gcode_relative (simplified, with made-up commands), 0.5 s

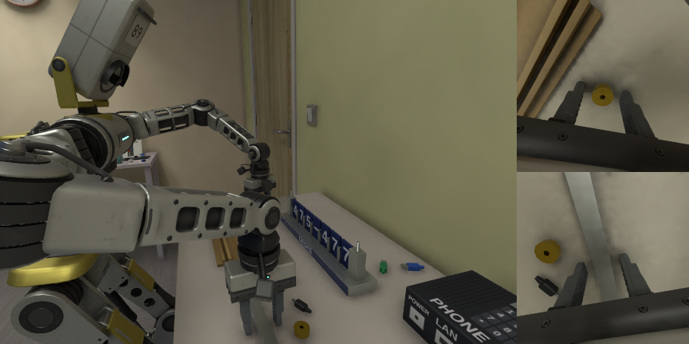R 366 -380 15, 0 0 -100, -100 -6 0, 45. L 496 107 15, 0 0 -100, 91 42 0, 48. Base. Camera 278 -754 392, 23 94 -26, 97 -25 -4

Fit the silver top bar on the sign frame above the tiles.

T1 G91 G1 X-0.3 Y-0.2 Z5.0 A0.0 B0.0 C0.0 S11.3
T2 G91 G1 X0.2 Y-0.1 Z3.9 A0.0 B0.0 C0.0 S0.1
